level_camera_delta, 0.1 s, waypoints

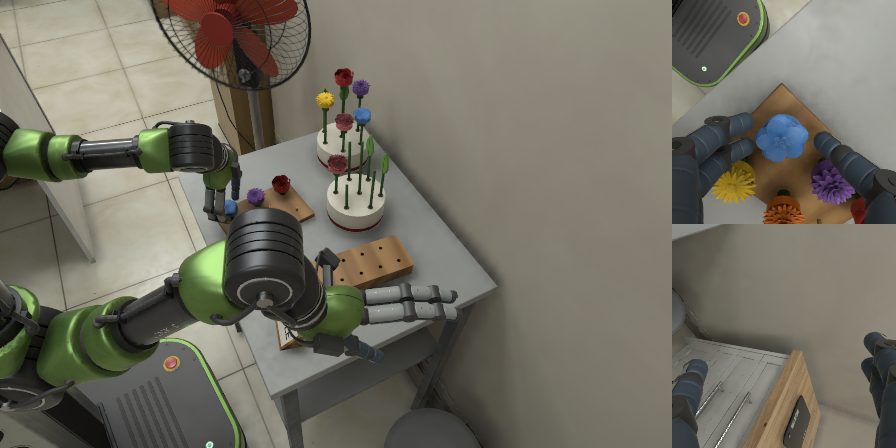R 100 540 273, 87 49 7, 49 -87 4, 126, tips 0 -75 146, 12 74 147, -12 74 147. L -218 781 691, 0 100 0, 29 0 96, 50, tips 0 34 145, 12 -33 147, -12 -33 146. Base. Camera 1606, 2 77 64, 100 -2 0

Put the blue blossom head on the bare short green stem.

R499500500i500500500m500500500 L500502500500499500499t500498500i500502499m500502500 B499500500
